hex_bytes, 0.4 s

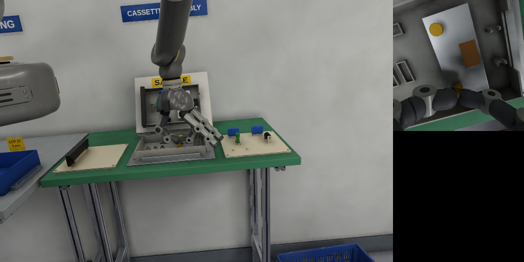R -79 303 834, 2 100 0, 95 -2 -32, 2, tips 0 -14 156, 30 123 159, 0 11 159, -30 124 157. Base. Camera 338, -3 31 95, 100 8 0

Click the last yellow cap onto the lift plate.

8017FF87D8027EF7FAFEA80081E7E78007E68158007BD7D98007D8828800800800
